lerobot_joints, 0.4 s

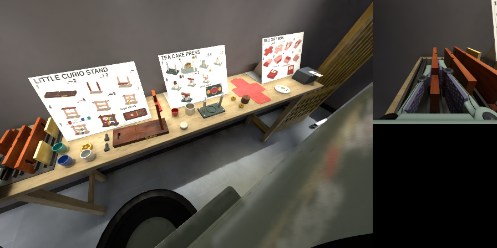R joints -85 55 57 69 65 45 68, 813 468 858, 98 -18 -9, -18 -98 0, 11. Torso joints 602. Base. Camera 221 -43 1328, 54 -36 -76, -55 -83 0
{"j1.pos": -85.0, "j2.pos": 55.2, "j3.pos": 57.1, "j4.pos": 68.6, "j5.pos": 64.7, "j6.pos": 45.5, "j7.pos": 67.6, "grip.pos": 10, "t1.pos": 601.9, "forward.pos": 0.0, "left.pos": 0.0, "turn_left.pos": 0.0}

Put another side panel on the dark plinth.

{"j1.pos": -86.8, "j2.pos": 62.2, "j3.pos": 58.4, "j4.pos": 73.4, "j5.pos": 65.8, "j6.pos": 46.7, "j7.pos": 56.8, "grip.pos": 0, "t1.pos": 602.0, "forward.pos": 0.0, "left.pos": 0.0, "turn_left.pos": 0.0}
